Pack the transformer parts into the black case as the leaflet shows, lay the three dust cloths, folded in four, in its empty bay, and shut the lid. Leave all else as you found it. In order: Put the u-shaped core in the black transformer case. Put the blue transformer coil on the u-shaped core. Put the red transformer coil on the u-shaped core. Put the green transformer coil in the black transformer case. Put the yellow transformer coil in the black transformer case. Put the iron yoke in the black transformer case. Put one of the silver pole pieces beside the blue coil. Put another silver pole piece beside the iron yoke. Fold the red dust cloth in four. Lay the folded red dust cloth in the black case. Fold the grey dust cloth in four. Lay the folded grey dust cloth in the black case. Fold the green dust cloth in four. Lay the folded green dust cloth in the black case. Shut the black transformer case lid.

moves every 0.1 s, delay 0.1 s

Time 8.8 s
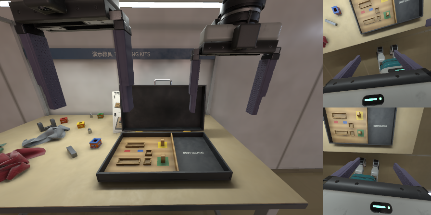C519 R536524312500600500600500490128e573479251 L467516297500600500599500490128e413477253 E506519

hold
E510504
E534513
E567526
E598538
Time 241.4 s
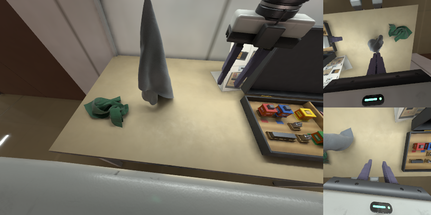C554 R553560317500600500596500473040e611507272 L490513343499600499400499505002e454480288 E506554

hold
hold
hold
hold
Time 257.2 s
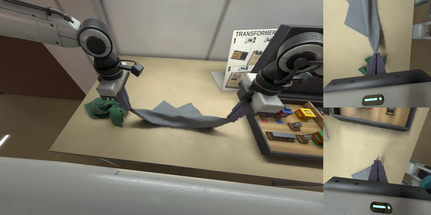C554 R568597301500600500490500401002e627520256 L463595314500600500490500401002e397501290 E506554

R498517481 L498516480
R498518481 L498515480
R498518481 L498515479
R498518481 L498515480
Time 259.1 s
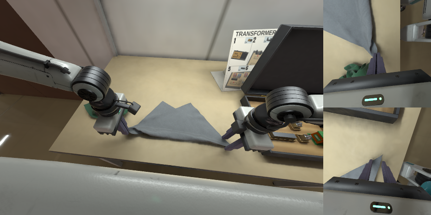C554 R566613285500600500490500401036e630527250 L461608295500600500490500400002e393510291 E506554

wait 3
R501491500500499500500
R501481501500498500500
R500475504500496500500
R499474507500493500500
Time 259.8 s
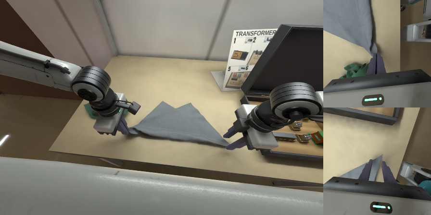C554 R567607286500600500492500400036e631525249 L461608296500600500490500401002e393510291 E506554

R494478512500490500500e494486510
R487483517500488500500
R481487522500487500500
R477489525500488500500
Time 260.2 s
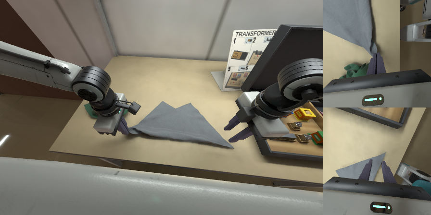C554 R563598292500600500508500400036e626520257 L461608296500600500490500400002e393510291 E506554

R475491525500489500500
R474493526500489500500
R473494526500489500500
R472496525500489501500
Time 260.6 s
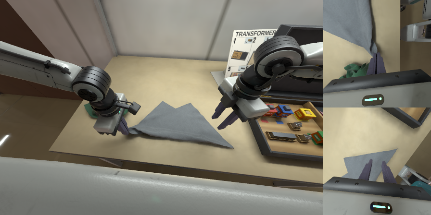C554 R552595303501600500526499403036e616517271 L461608295500600500490500401002e393510291 E506554

R472497525501489501500e475495524
R472498525501488500500
R471499524501488500500
R471501523500489500500
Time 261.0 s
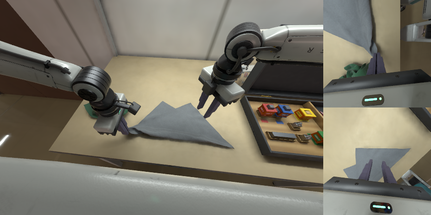C554 R539593314501600500543499410036e603515282 L461608295500600500490500401002e393509291 E506554

R471503523500489501500
R470504522501488501500
R470506522501489500500
R470507522501489500500
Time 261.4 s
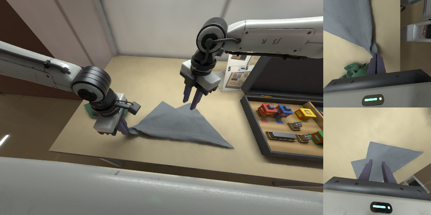C554 R526595324500600499558499419036e589518291 L461608295500600500490500401002e393509291 E506554

R469508520501489500500
R470509519501490501500
R472510517501490501500
R475510515501491500500
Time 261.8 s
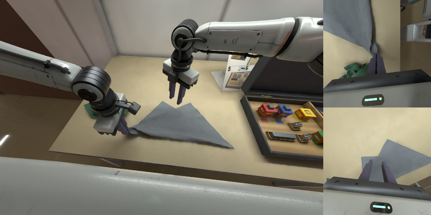C554 R512599333500600499570499429036e575522296 L461608295500600500490500401002e393509291 E506554

R480509512501493500500
R486507509501496500500
R493503504500498500500
R498501501
